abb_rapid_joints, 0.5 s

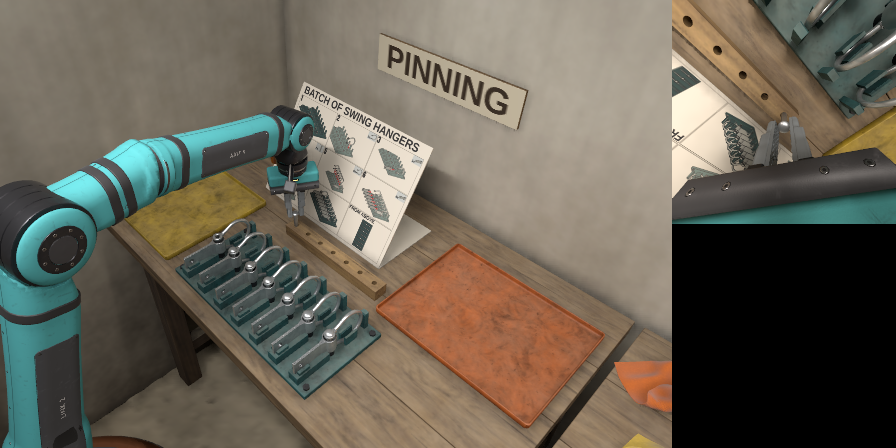R joints -21 12 93 0 74 -48, 727 258 78, 0 0 -100, -94 35 0, 16. Base. Camera 258 -609 900, 42 62 -66, 83 -56 0
MoveAbsJ [-21.3,12.3,93.5,-0.3,74.0,-48.4], vmax, fine, tool0;
g_MoveTo 16.4;
Set_base [0.0,0.0,0.0];

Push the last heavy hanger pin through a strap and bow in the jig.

MoveAbsJ [-21.8,10.5,90.6,-0.3,78.7,-47.9], vmax, fine, tool0;
g_MoveTo 0.4;
